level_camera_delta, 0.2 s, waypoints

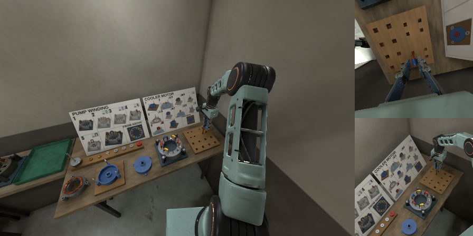R 209 621 600, 0 100 0, -38 0 92, 24. Base. Camera 695, 0 67 74, 100 0 0

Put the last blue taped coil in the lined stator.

R500500500500499500483 B500500500
